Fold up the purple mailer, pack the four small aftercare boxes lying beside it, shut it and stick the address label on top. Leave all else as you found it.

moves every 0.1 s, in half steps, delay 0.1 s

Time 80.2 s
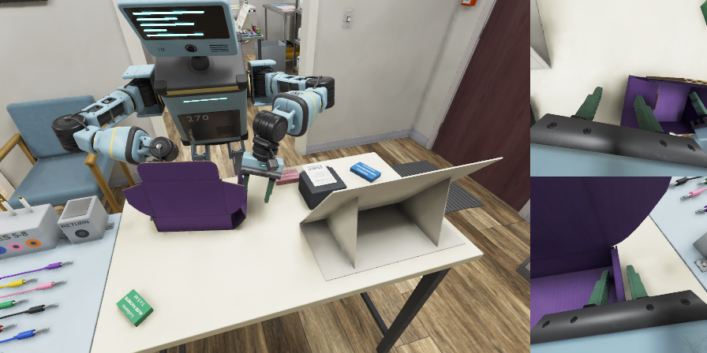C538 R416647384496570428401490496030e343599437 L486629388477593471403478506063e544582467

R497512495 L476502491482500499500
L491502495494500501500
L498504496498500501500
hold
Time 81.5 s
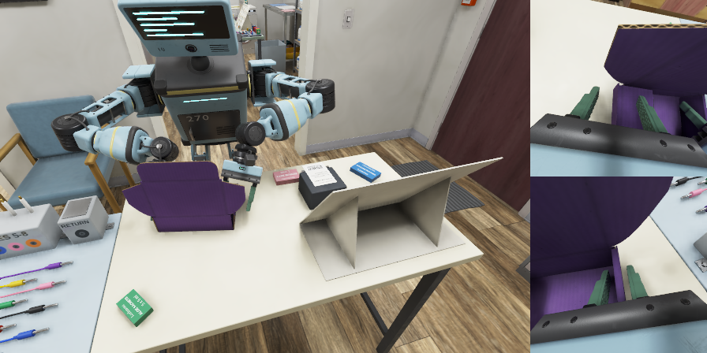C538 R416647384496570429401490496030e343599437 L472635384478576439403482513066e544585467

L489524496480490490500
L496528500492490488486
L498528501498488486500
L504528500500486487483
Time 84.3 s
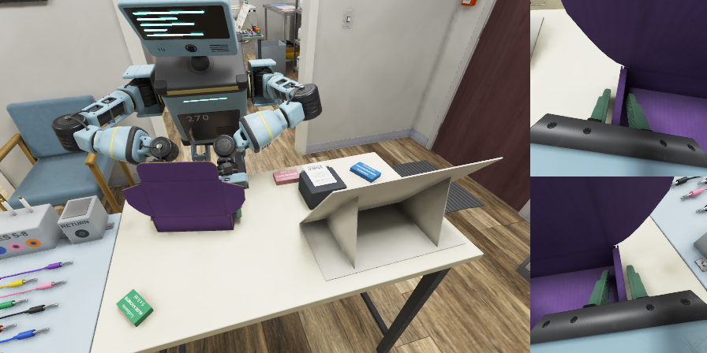C538 R416647384497570429400491496030e343599437 L470646386508571430401511500029e531587459

R501480493497502484500 L499480494492500517500
L499486498495500509500
R500496500
L502500499
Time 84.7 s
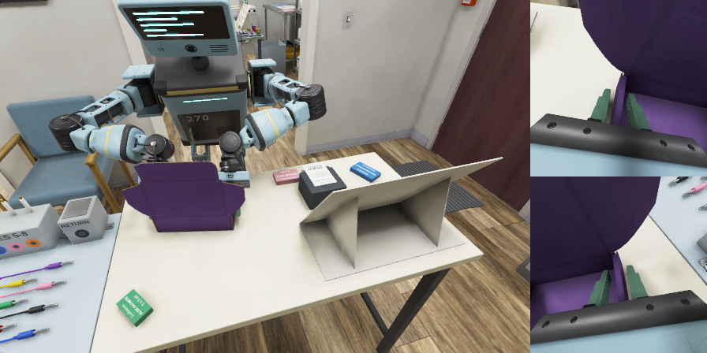C538 R416644383502569428400500498030e340599438 L470643385501570428400500499029e535588461

hold
hold
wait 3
R498500501 L499500503
hold
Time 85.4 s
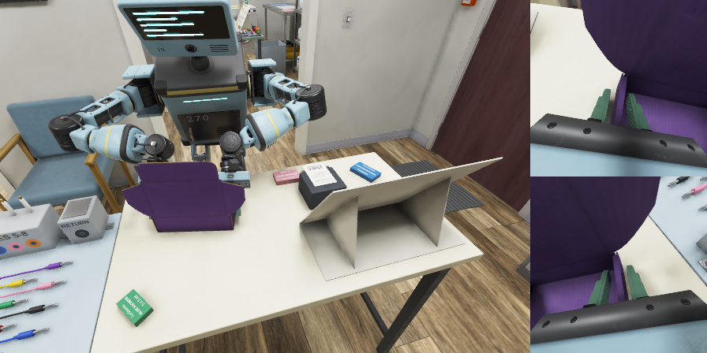C538 R416644383502569428400500498030e340599438 L470643385501569428400500499029e536588461

hold
hold
R501500502500500500479 L500500500500500500479
L501498502
hold
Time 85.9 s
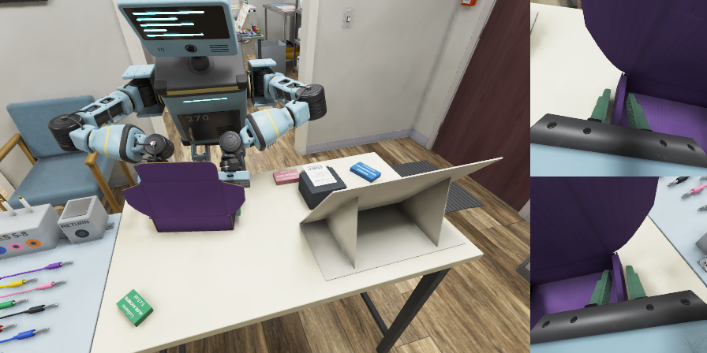C538 R416643383502569428400500498020e340599438 L470643385501569428400500499025e536588461

R502500499500500500497 L503500501
R511500499500496500500 L509500505500498500500
R518500501500494500500 L517500512500494500500
R522500501500494500500 L520500515500494500497
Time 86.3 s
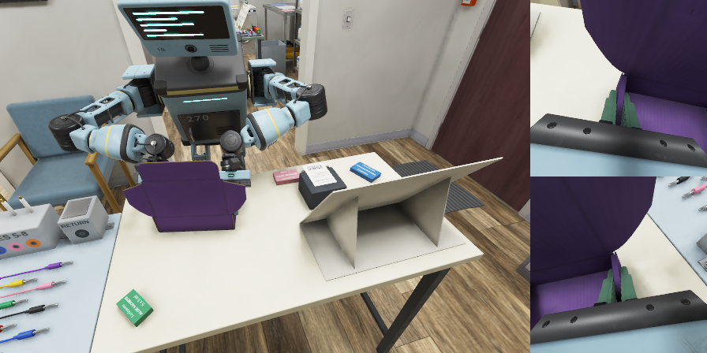C538 R417643383502569428400500497009e340599438 L471642385502569428400500498009e537588461

R522500501500494500500 L522500514500494500500
R522500501500492500500 L519500513500494500500
R521502501500492500500e507492497 L519500513500494500500
R522502501500494500500e509494496 L519500513500494500500
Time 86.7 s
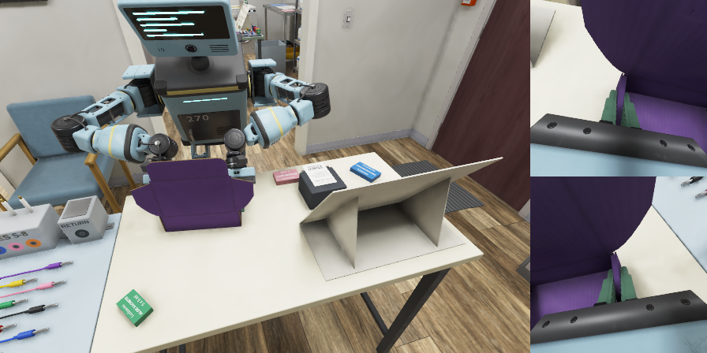C538 R421643383506569428400500492009e343599437 L475642388505569428400500493009e540587463

R523500502500492500500 L522500514500494500500
R523500502500492500500 L519500513500494500500
R522500501500494500520 L518500511499494498520
R513500500 L512500508
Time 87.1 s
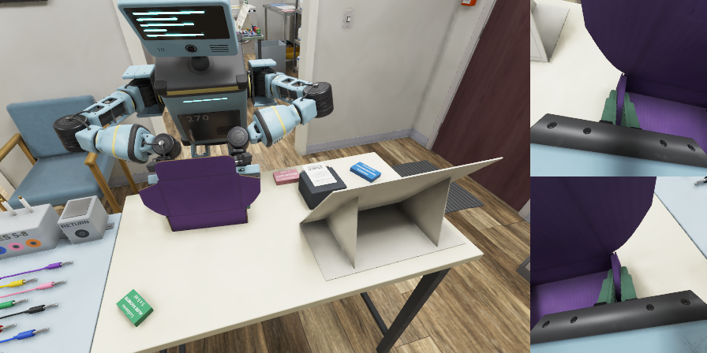C538 R426643384509569428401500487009e345599436 L480642391509569429401500488009e543587465

R504500500500498500500
hold
hold
hold
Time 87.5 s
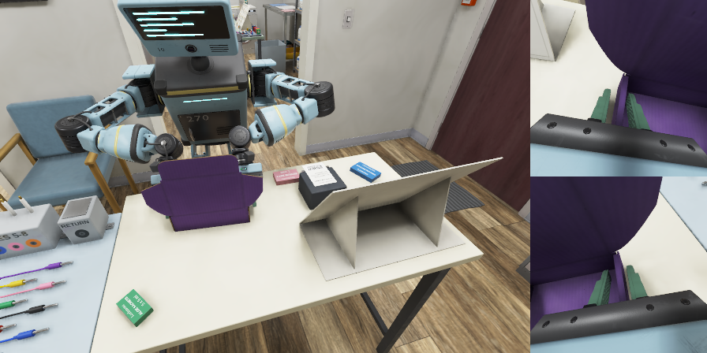C538 R428643384511569429401500485029e346599436 L482642393510569428401500486029e544587466

hold
hold
R498476501 L500478500
R498454501 L500454500
R500442500e498468501 L500442500
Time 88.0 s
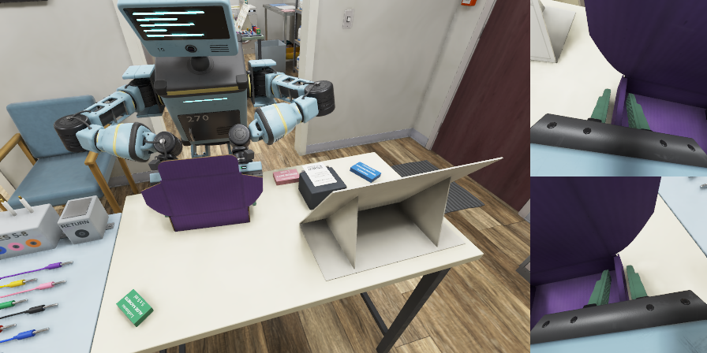C538 R428640384511569429401500485029e346598436 L482639392510569429401501486029e544586466

R492448502502498499534e491466504 L504448505503500501540
R457462507505488502500 L537460527509494505540
R420474513509478505500 L571472553514490507540
R403480519510474507500 L585478564517488508535
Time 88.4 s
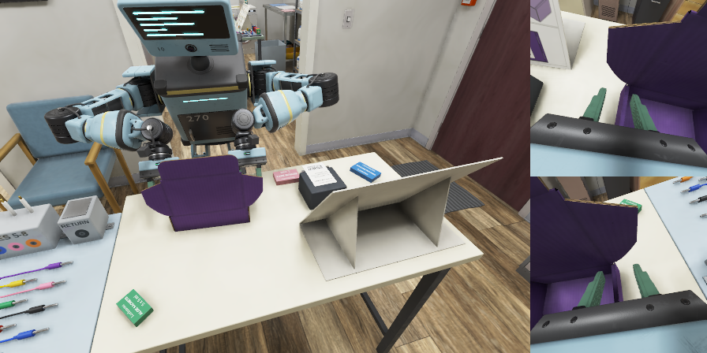C538 R422630385514571431402499479058e341592438 L487629396511572432401499483050e547580469

R399480516511474508500 L588480567519488507500e563488570
R403482501511474508500e416486561 L588484565519488507500e561492575
R411484480511474506500 L588488565519488509500e556496578
R434488444511474506500 L591492568519488509500
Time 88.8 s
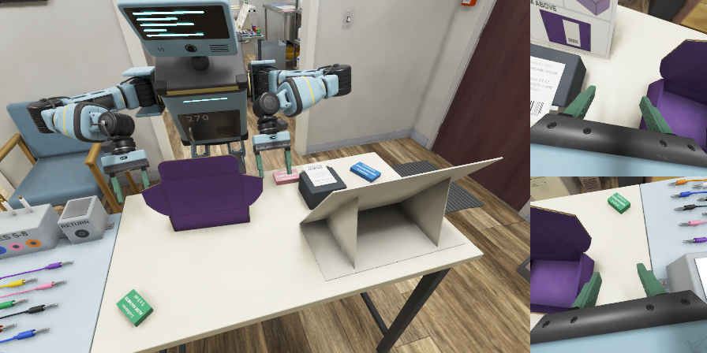C538 R400626386523577441409497460063e320590450 L506625411512581443403496475078e561578485

R463494416511474508500 L591498568519488507500
R492500402511474508500 L588502565519488507500
R506504400510474507500 L590502566519486507500
R522512410510476507500 L585502564519488507500
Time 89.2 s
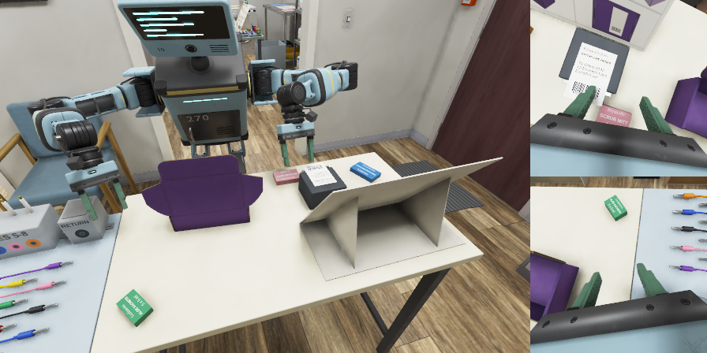C538 R394625368530583454419497442063e321589449 L526624426512589456406495465078e572581503

R537520419509476509500e600498445 L580502562517488508500
R557532434509476509500 L582502563517488508500
R577542451508476507500 L586502566519488507500
R578546468508478507500 L576506559516490506500
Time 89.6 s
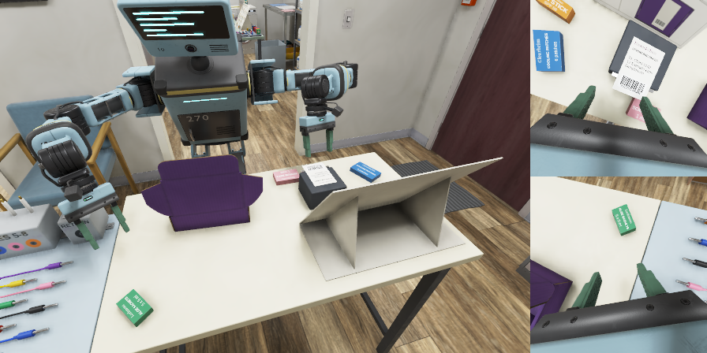C538 R403630352533588466431498428063e342590437 L545624440510594469410495456078e578586520

R569538479508480507500 L566508551513492505500
R559534486507482506500 L559508545513492505500
R540524490 L566514551515490504500
R516510497501496502500 L576524559516488506500
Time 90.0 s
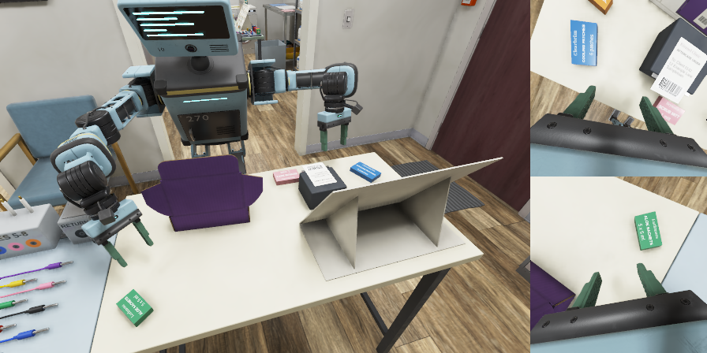C538 R416638348534591476441501419063e368593432 L558626450507597478413495451078e580591532

L581534564517488508500
L581540564519488507500
L580542562519488507500
L573538557516488506500
